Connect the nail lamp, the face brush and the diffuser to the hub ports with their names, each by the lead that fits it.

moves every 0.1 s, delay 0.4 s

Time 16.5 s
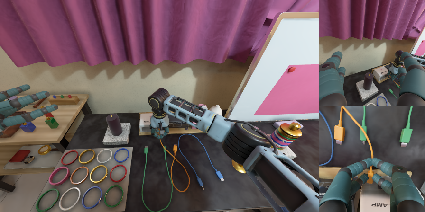C540 R501627345501600499401501489000t519496629i519505630m481507629r481485630e560574297 L420548316551507586585484450112t519566631i519434631m481434631r481566631e400607227

hold
hold
Rt500526480i500460464m500463469r500541469
Rt500512492i500476484m500478487r500527486
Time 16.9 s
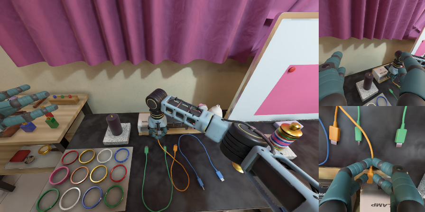C540 R500627344501600500401501489000t519496629i519505630m481507629r481486629e559574297 L420548316551507586585484450112t519566631i519434631m481434631r481566631e401607227

Rt500494500i500501498m500500499r500506499
Rt500487502i500511501m500509502r500498501
Rt500488502i500514501m500510502r500498501
Ri500511502m500510502r500498501
Rt500497501i500505501m500505501
Rm500501500
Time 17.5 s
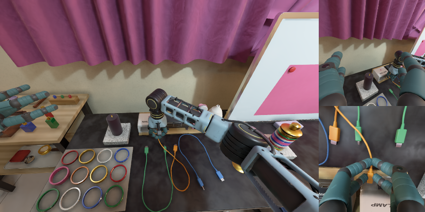C540 R500627344501600500401501489000t519494629i519505630m481508629r481485630e559574297 L420548316551507586585484450112t519566631i519434631m481434631r481566631e401607227

R501492497500501500500m500499500
R503479492500504500500
R508470485501514501500t500496500i500504500m500503500r500497500e519492502
R516470476503527502500
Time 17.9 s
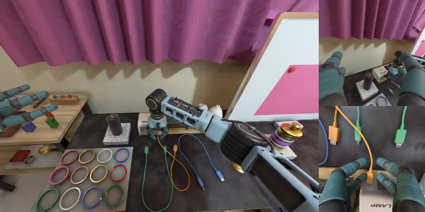C540 R499627344501600499401501488018t519483631i519517631m481518631r481482631e559574297 L420548316551507586585484450112t519566631i519434631m481434631r481566631e401607227

R523477470505539504500i500503500
R526486469506546506500
R527492470505549507500
R525497472504549507500
